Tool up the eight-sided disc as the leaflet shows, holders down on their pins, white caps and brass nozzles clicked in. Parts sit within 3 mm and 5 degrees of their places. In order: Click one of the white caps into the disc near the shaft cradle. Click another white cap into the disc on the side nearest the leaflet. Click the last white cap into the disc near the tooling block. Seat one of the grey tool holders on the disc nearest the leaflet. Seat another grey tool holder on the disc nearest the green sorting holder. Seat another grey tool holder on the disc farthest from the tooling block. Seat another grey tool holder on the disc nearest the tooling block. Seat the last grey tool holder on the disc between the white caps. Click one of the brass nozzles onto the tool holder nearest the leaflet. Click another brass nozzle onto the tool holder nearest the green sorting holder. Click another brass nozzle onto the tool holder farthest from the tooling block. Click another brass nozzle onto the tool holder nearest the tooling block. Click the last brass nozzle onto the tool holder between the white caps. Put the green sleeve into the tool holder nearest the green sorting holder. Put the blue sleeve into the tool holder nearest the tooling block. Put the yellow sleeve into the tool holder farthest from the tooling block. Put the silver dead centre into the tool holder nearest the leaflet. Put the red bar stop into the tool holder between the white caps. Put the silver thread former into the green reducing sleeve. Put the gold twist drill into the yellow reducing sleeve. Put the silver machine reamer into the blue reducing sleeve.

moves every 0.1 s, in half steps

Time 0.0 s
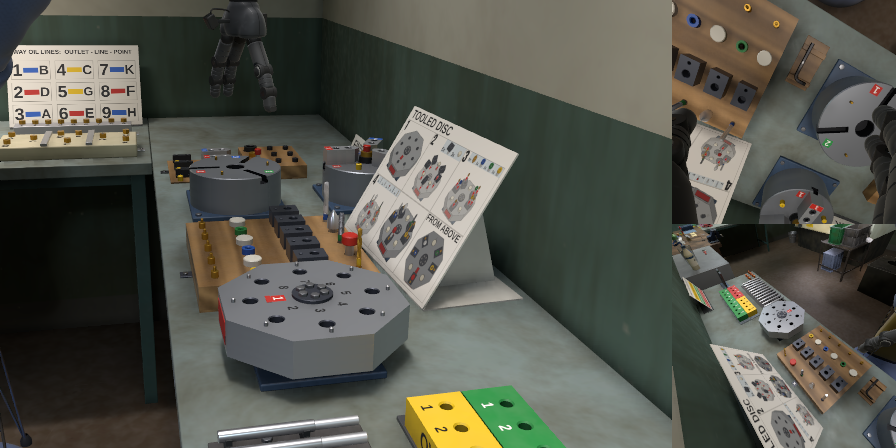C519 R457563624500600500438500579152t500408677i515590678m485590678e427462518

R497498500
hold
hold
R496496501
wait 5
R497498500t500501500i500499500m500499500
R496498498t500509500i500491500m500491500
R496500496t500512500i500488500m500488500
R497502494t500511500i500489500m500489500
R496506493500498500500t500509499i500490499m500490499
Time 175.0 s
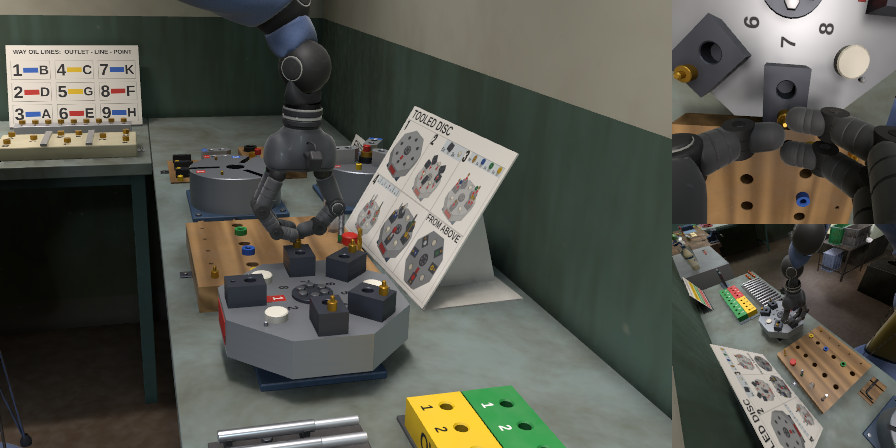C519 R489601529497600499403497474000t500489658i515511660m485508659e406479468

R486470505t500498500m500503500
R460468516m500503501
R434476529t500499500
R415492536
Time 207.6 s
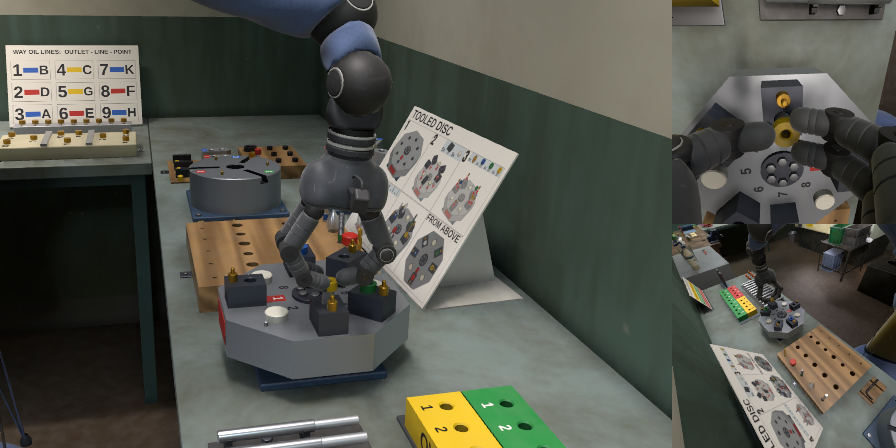C519 R502598477490599501402490483012t500481658i515514660m485517660e404479466

R497514503
R497514500
R497514500
R496510501
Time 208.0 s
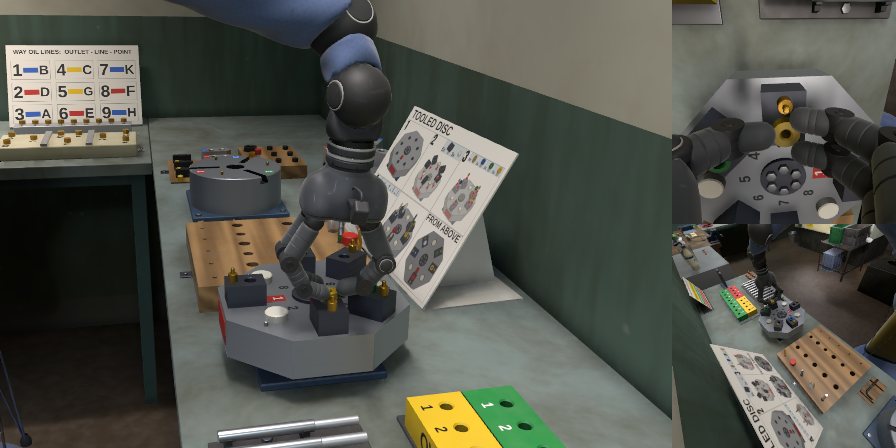C519 R502602477490599501402490483012t500481658i515514660m485517660e405481464

R496504501
R497500500
Rt500507497
Rm500491495
Rt500508496i500494497m500490494
Rt500507497i500495498m500492496
R497498500t500502499i500498499m500497499
R497496500t500499500i500501500m500501500
Rt500498500i500502500m500502500
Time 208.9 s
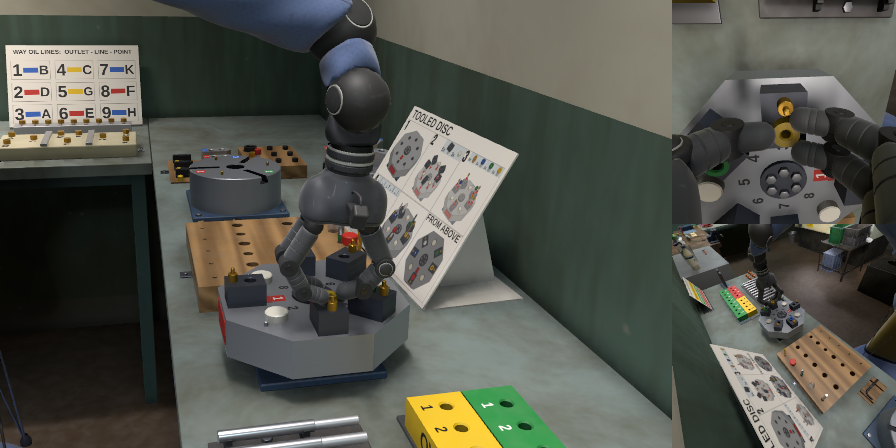C519 R502603477490599501402490483012t500481658i515514660m485517661e405482464

R497492503t500496500i500504500m500504500
R497478506t500495500i500505500m500505500
R497462517t500494500i500509500m500506500
R497458549500498500500t500496500
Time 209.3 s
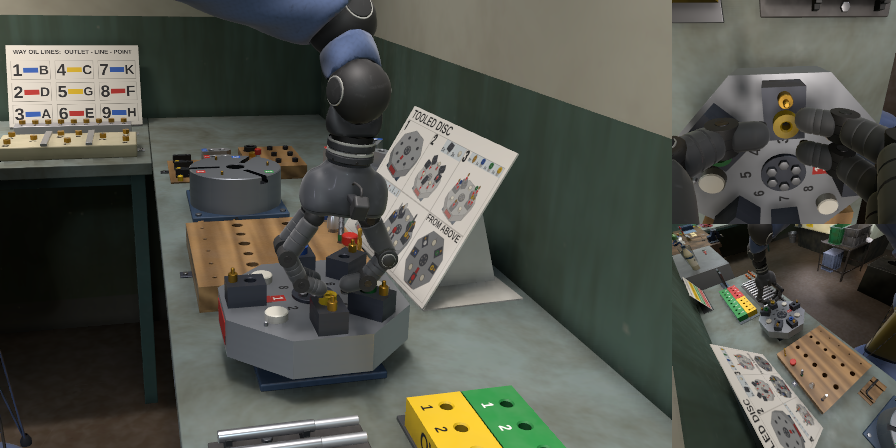C519 R502599478490599501402490483022t500476658i515519660m485522661e404480465

R499464581
R500474599500498500500
R500482605500498500500
R498490606501498499500
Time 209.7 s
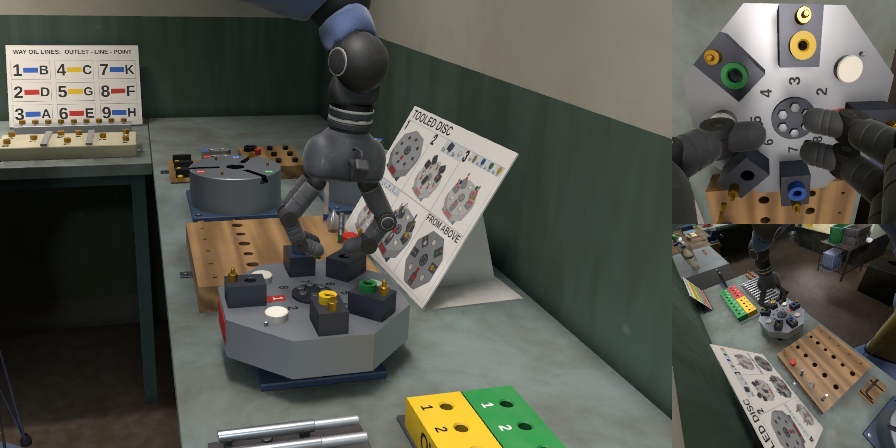C519 R502594498490599500402490482028t500474658i515524660m485525661e407477470

R500492608501498499500m500500499
R500496608501498499500
R500498608500498497500
R497500607502498496500
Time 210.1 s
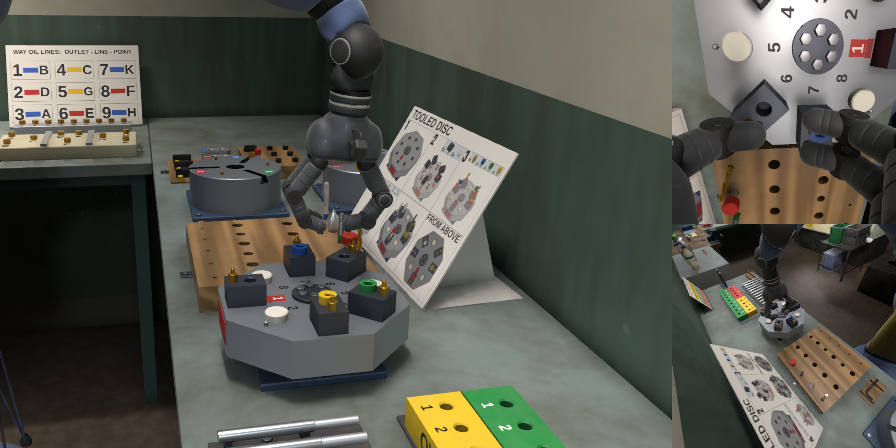C519 R503594521491600499402491480028t500474658i515524660m485525660e413476476

R498500606
R500504608503498497500
R500508608502498496500
R498510606502498496500
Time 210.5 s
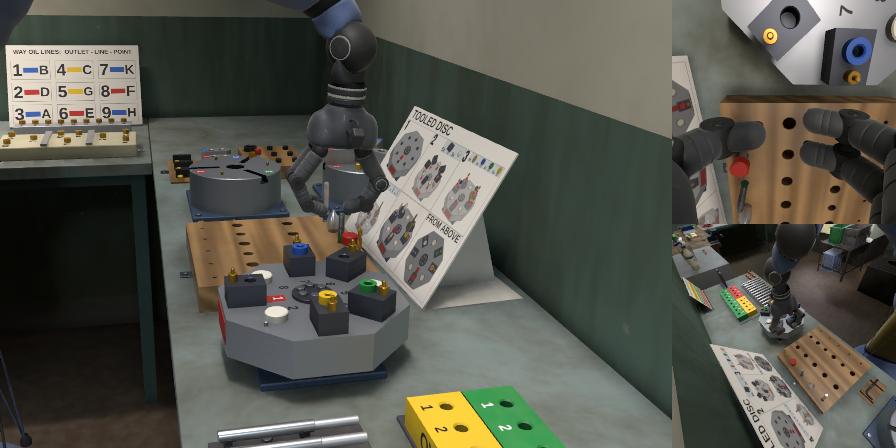C519 R503595544493600499403493479028t500474658i515524660m485525660e421476485

R498510606503498497500
R501514606503498497500
R500516605502498496500
R500520605502498496500
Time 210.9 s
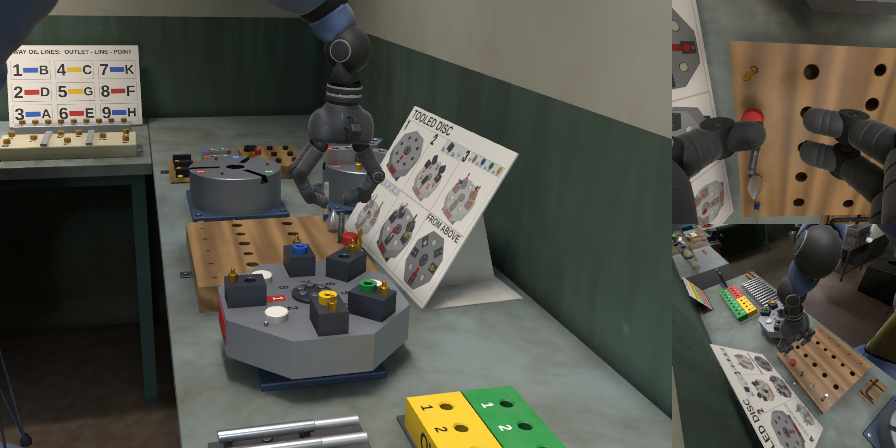C519 R504599567495600498403495477028t500474658i515524660m485525660e429475497

R498524603503498497500
R500530602503498497500
R501536598503498497500
R502546592
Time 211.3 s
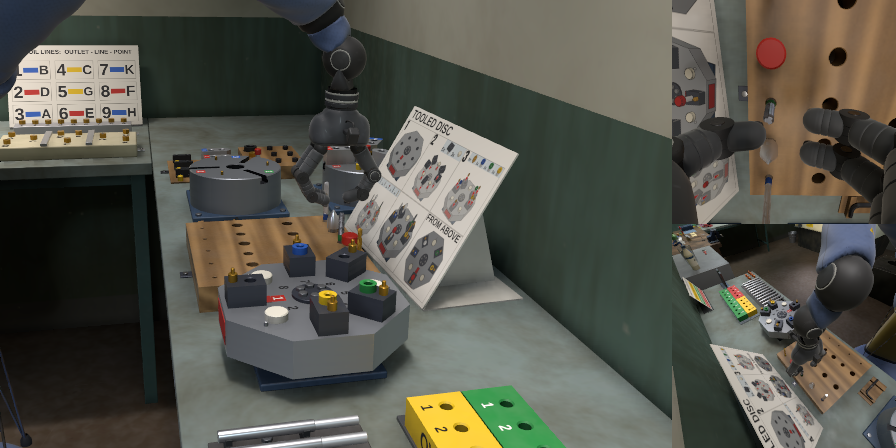C519 R504606589497600498403497476028t500474658i515524660m485525660e438476513

R500554582
R500560558501498499500
R498560532
R498546513
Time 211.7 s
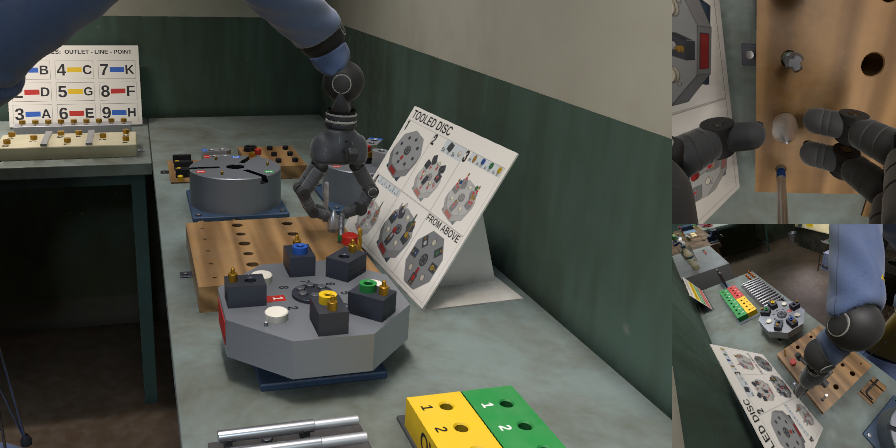C519 R504619603497600498403497474028t500474658i515524660m485525660e446481524

R499528501
R499510499
hold
hold
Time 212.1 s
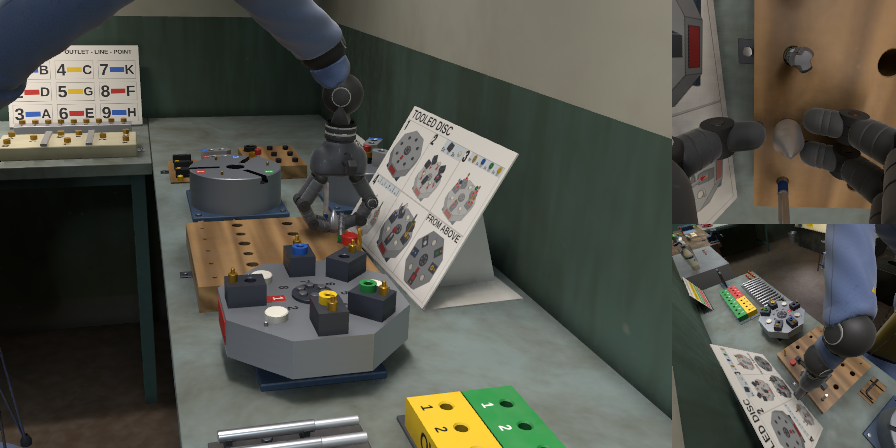C519 R504623603497600499403497474028t500474658i515524660m485525660e448483524

Rt500504500i500496500m500496500
R497498500t500505500i500495500m500495500
Ri500495500
Rt500503500i500495500m500495500
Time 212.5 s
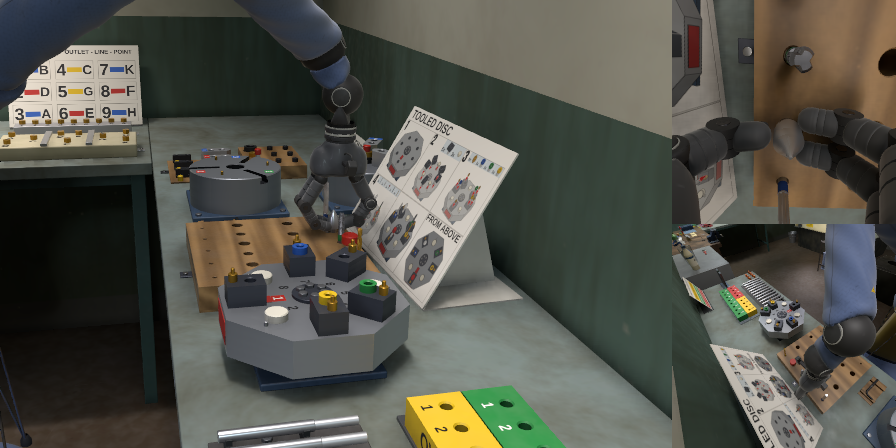C519 R504624603497600499403497474019t500478658i515520660m485520660e448483524

Rt500503500i500495500m500495500
Ri500495500
Rt500498500i500495500m500501500
Rt500500499i500499499m500499499
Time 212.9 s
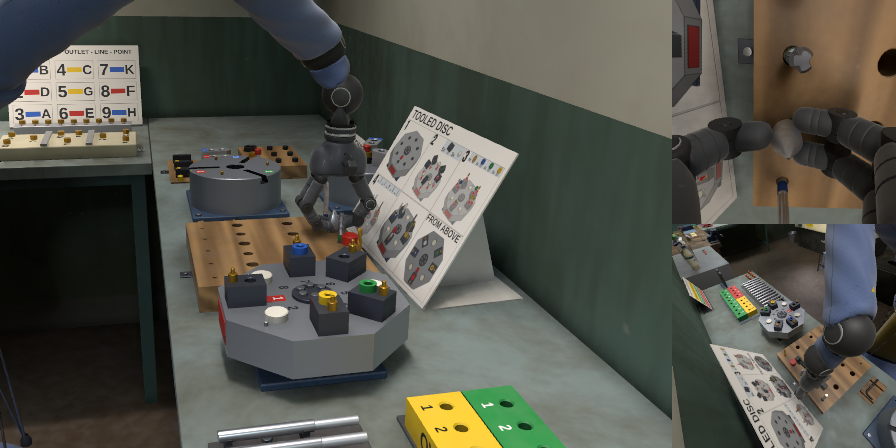C519 R504624603497600499403497474016t500479659i515516661m485518660e448483524

Rt500504497i500497498m500496498
R497494500t500506497i500496497m500494498
R497480500t500504498i500497498m500496498
R497462500t500504498i500497498m500496498e499508482
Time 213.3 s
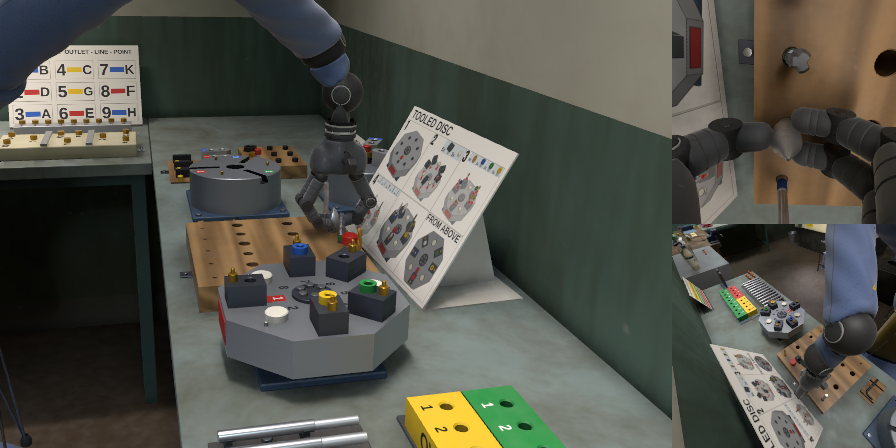C519 R504622603497600499403497474013t500480658i515515659m485517660e448483524

R497442503t500505498i500497498m500495498e498512472
R499430499e492498480
R499418496500500500500t500506497i500496498m500494497e479476489
R498410489t500507497
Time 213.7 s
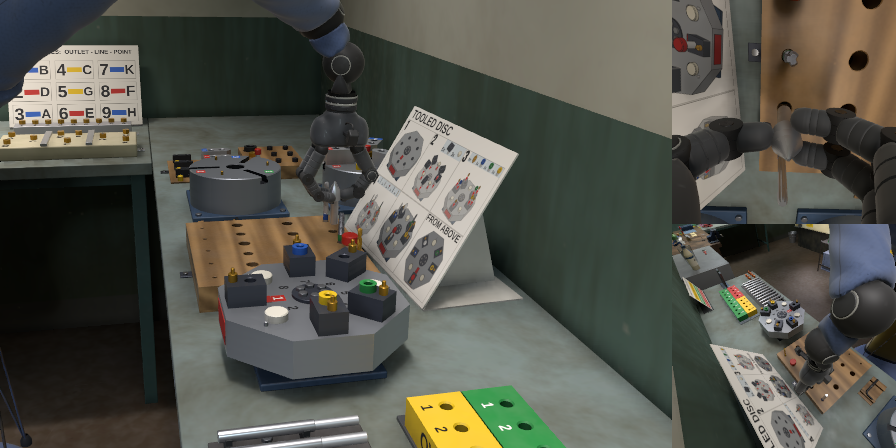C519 R504607602498600500403498475012t500481658i515514659m485517660e445481518

R498410469t500508497i500494498m500492497
R500416448
R501430425t500508496m500491496
R503442415
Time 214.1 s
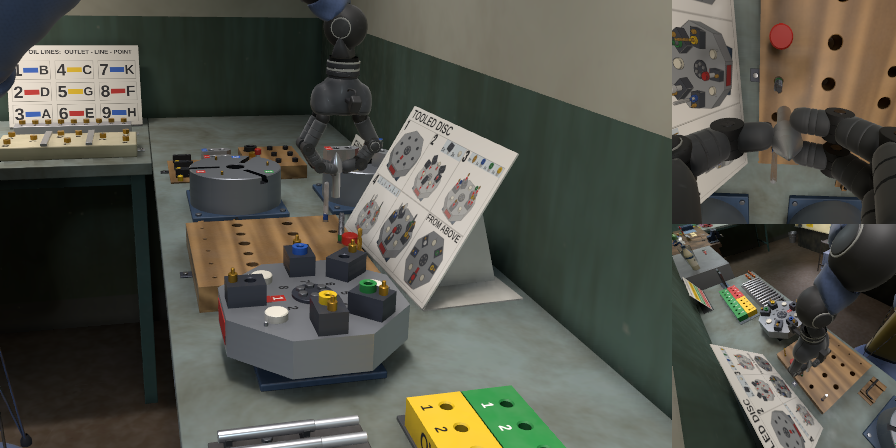C519 R504591589498600500403498475012t500481658i515514659m485517660e436474510

R501454408
R503462404
R503472401e465492454
R502478400e466494458
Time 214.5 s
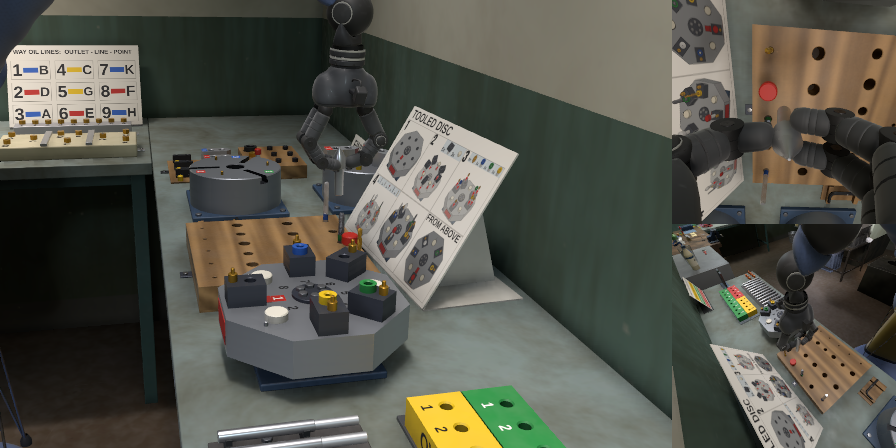C519 R506584569497600500403498475012t500481658i515514659m485517660e427473497

R502482400
R503488398
R503494395
R503498398
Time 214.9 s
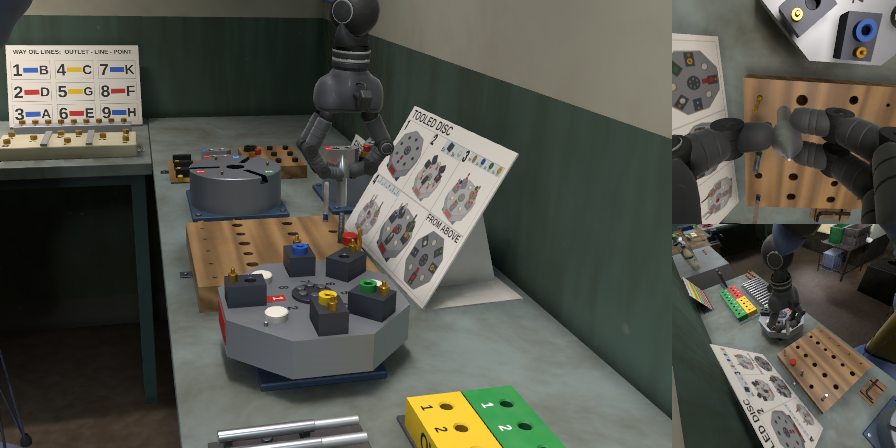C519 R507582546497600501403498475011t500481658i515514659m485517660e419474486

R503502398e473498471
R502506400e474498475
R501512402
R501520411
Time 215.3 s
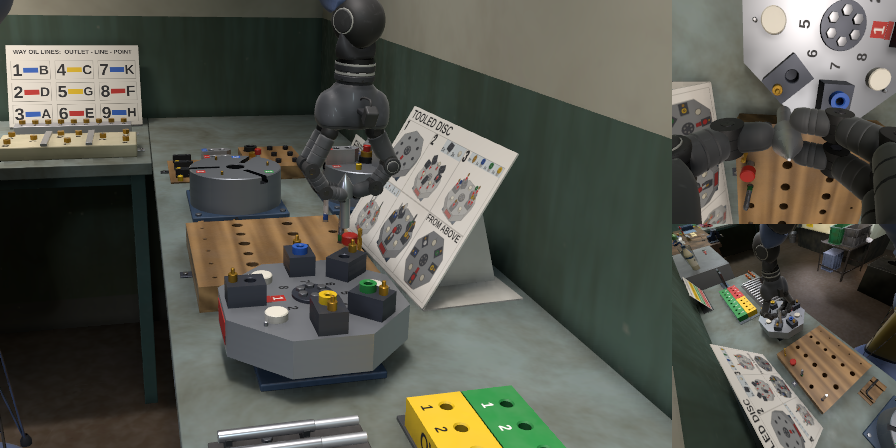C519 R508585525497600500403498475011t500481658i515514659m485517660e412475478

R500526439
R498526469
R499514490
hold
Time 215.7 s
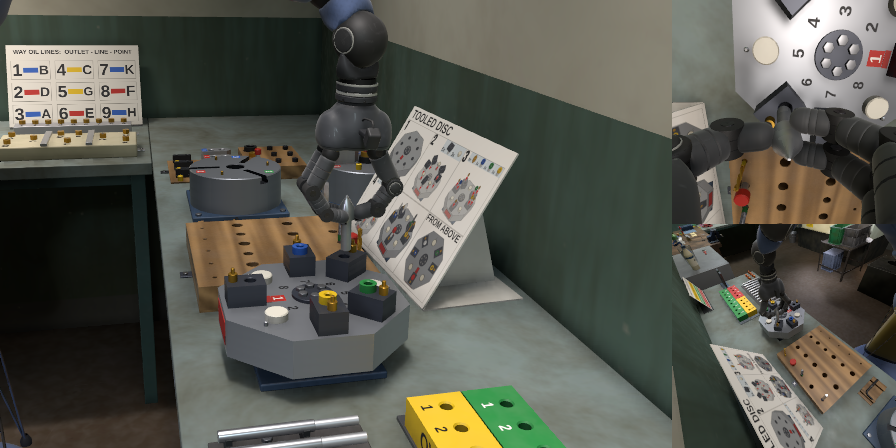C519 R508590519497600500403497475011t500481658i515514659m485517660e412478474

hold
R496496501
hold
R494502500
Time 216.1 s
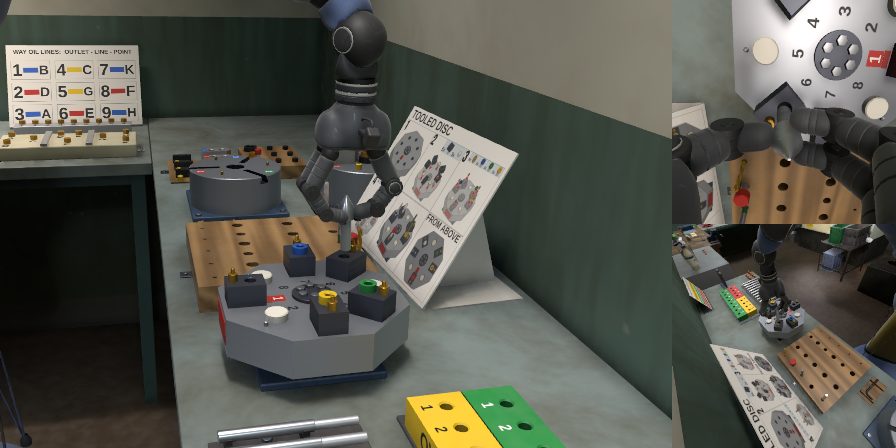C519 R508590519498600499403497475011t500481658i515514659m485517660e412478474

R494506500
R494508500
R497506500
R497506500
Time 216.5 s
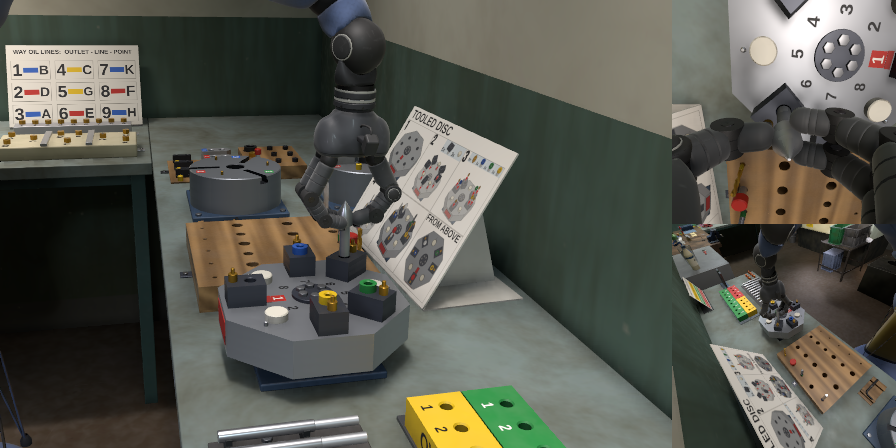C519 R508592518497600499403497475011t500481658i515514659m485517660e412479473

R497506500
R496510501
R496512501i500495499m500490495
R497514500
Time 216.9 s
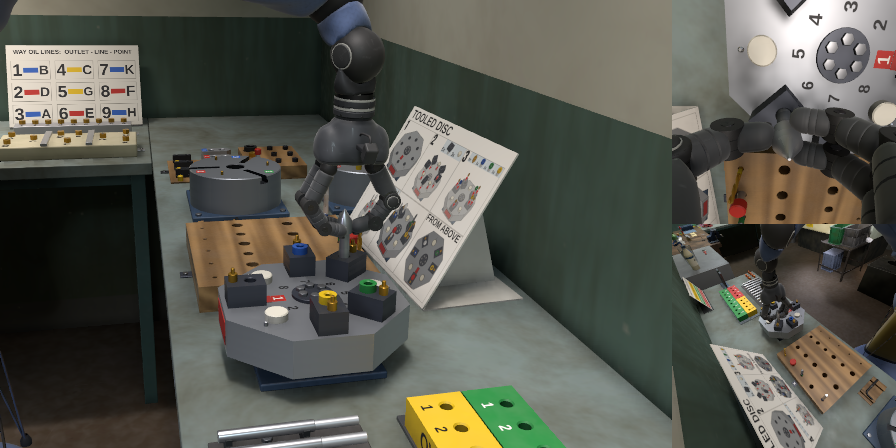C519 R508596518497600499403497475011t500481658i515514660m485517660e413481472

R499514501
R499510501
R497504500
R497500500
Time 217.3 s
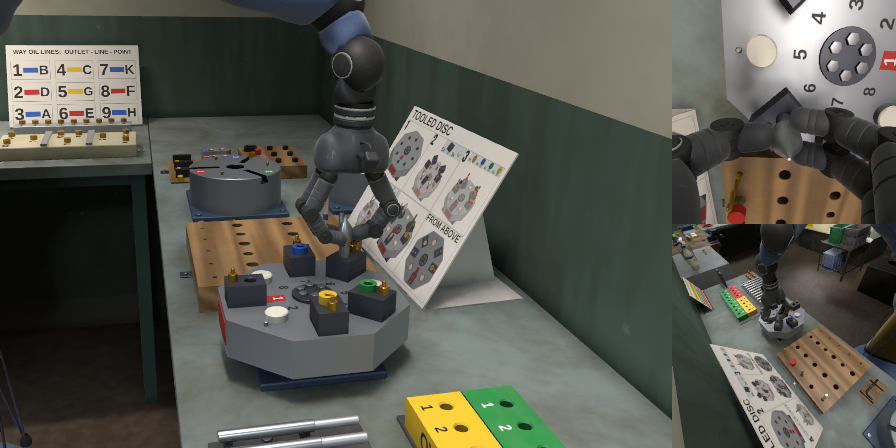C519 R508598518497600499403497475011t500481658i515514660m485517660e414482471

hold
hold
Rt500504498i500498499m500495497
R497496500t500499500i500499500m500499500
R497494500t500498500i500502500m500501500
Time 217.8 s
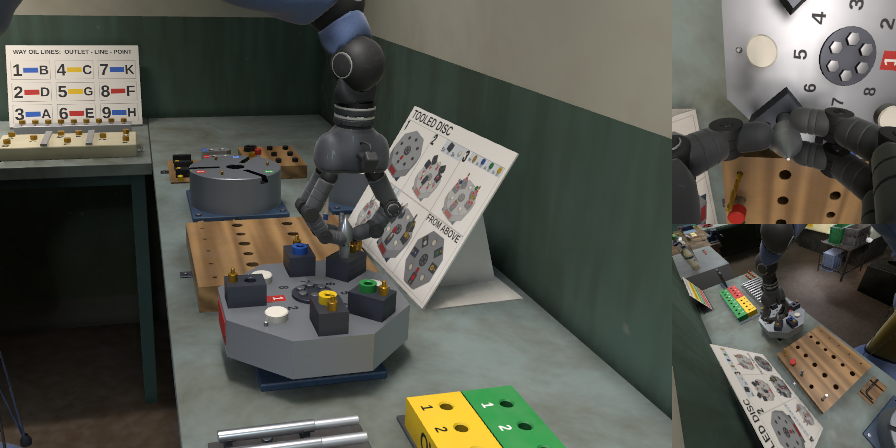C519 R508598518497600499403497475013t500480658i515514660m485517660e414482471

R496490501t500498500i500503500m500503500
R496476501t500497500i500505500m500504500
R497458506t500492501i500511500m500508500
R501440527t500491500i500512500m500509500
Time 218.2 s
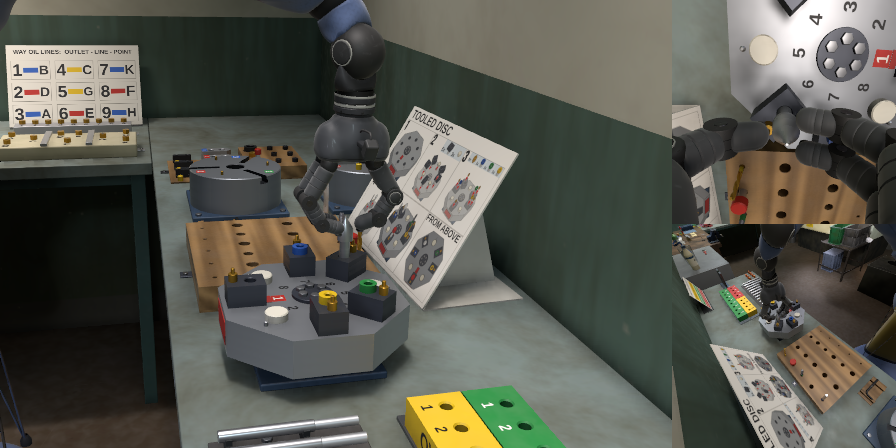C519 R508593519498600500403498475025t500474659i515521660m485523660e413480472

R501436554t500495500i500509500m500507500
R502456581
R504482598m500501500
R505504605
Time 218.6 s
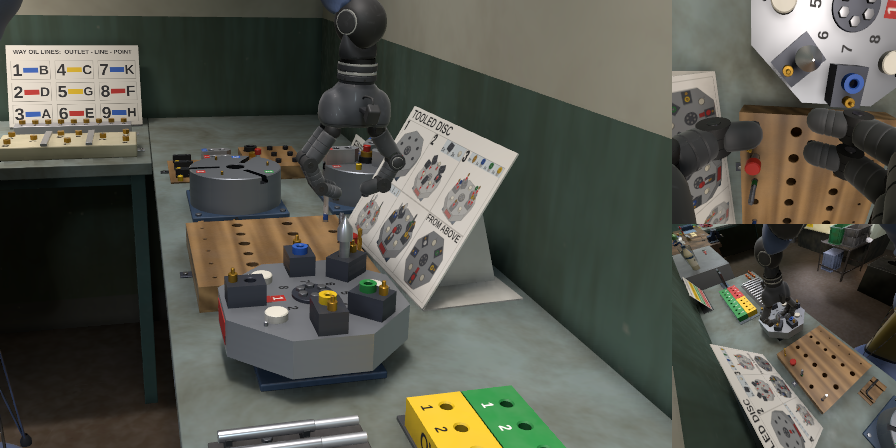C519 R509585537498600499403497475034t500471658i515528660m485528660e416474482

R505516605
R504528601
R503538596
R502552589503500497500
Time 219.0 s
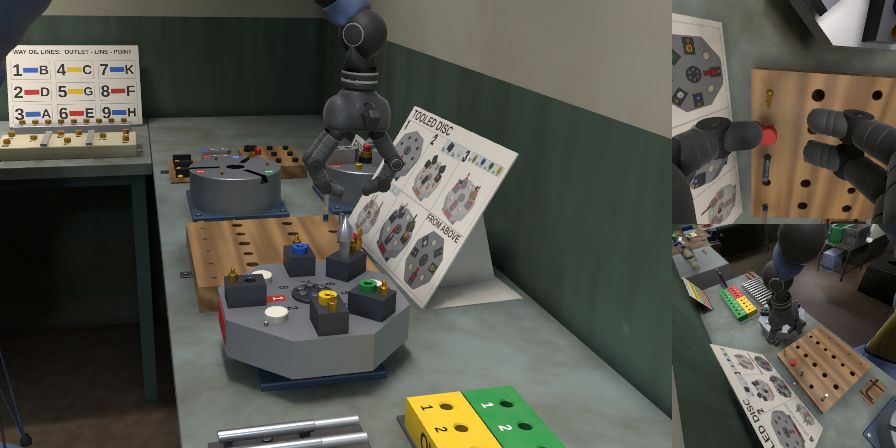C519 R511593559497600498403497475034t500471659i515528660m485528660e426475493

R502564581
R501578565
R501586548
R499580528
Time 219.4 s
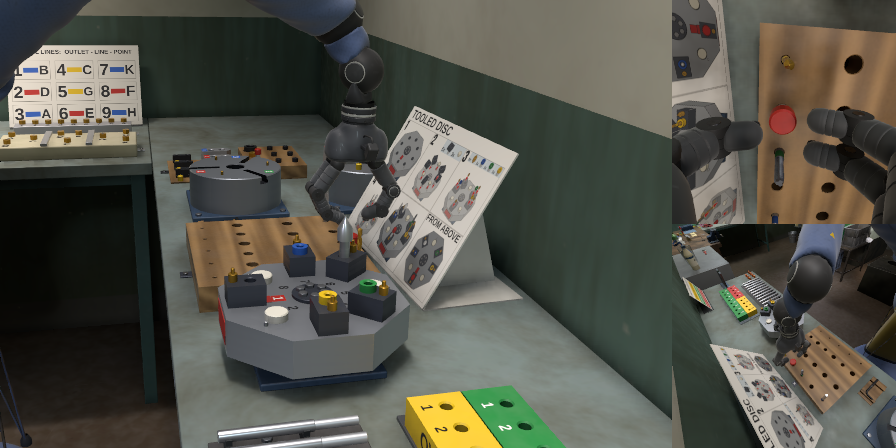C519 R511610572498600499403497475034t500471659i515528660m485528660e437481501

R498566513
R497544503
R497526500
R497510500
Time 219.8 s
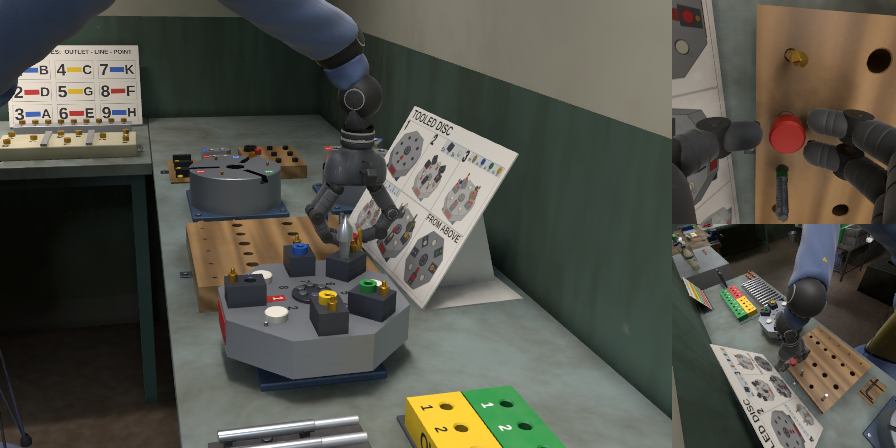C519 R512619573498600499403498475034t500471659i515528660m485528660e441486502

hold
R497498500
hold
Rt500505500i500495500m500495500
hold
Rt500505500i500495500m500495500
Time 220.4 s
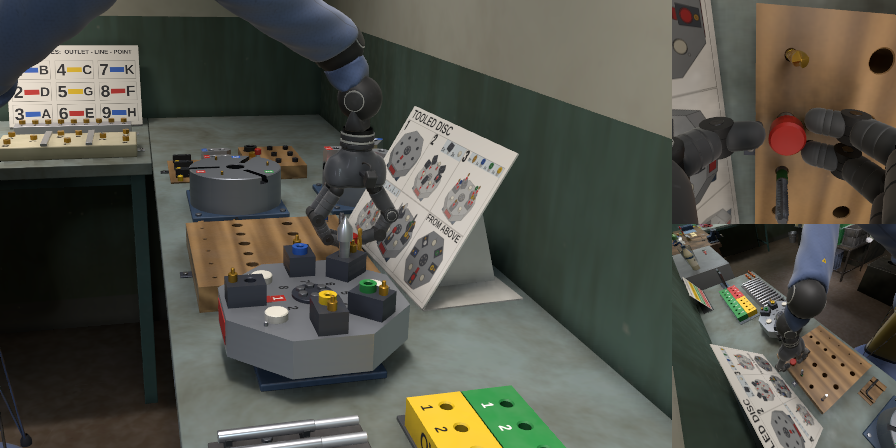C519 R512620573498600500403498475028t500474659i515525660m485525660e441487501

Rt500503500i500495500m500494500
Rt500502500i500495500m500495500
Rt500497500i500495500m500498500
Rt500500499i500499499m500498499
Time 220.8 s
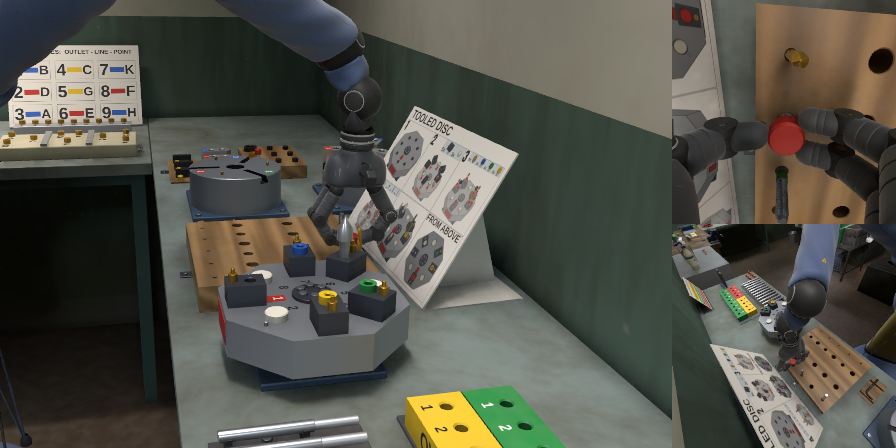C519 R512620573498600500403498475022t500476659i515520661m485521661e441487501

R497498500t500504498i500497498m500496498
Rt500507497
Ri500497498m500496498
R497494500t500506498i500495498m500494498
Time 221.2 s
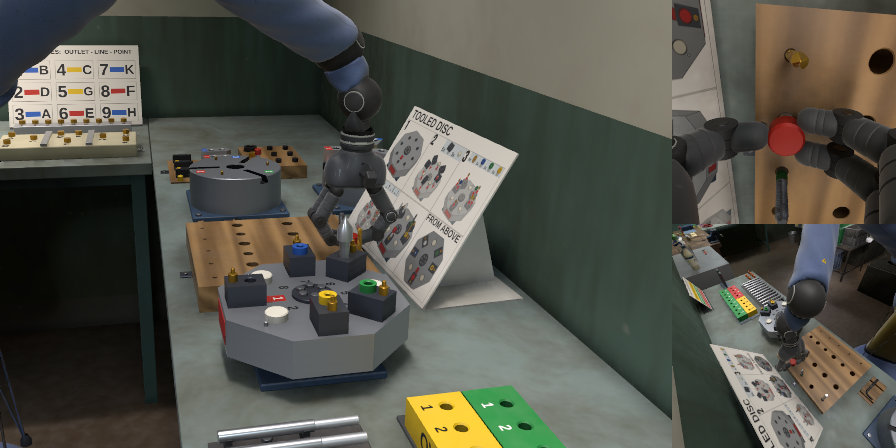C519 R512620573498600500403498475020t500477658i515520660m485520660e441487501

R497478500
R497460500
R497442500t500506497i500495498
R497430500t500507497i500494498m500494497
